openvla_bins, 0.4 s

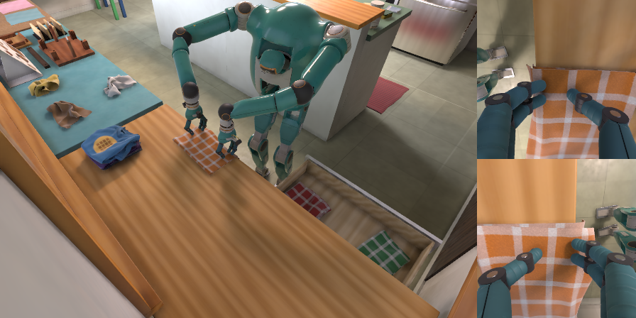R -210 -145 1424, 1 67 74, 71 -52 47, 39, tips 0 -28 145, 12 29 147, -12 28 147. L -53 -26 1315, -3 70 72, -73 47 -49, 28, tips 0 23 146, 12 -22 146, -12 -22 147. Base. Camera 1761, 0 -67 -74

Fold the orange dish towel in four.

125 110 107 129 114 115 81 128 128 128 128 127 128 128 128 128 130 104 110 116 145 157 68 128 130 128 128 127 127 128 126 128 128 128 128
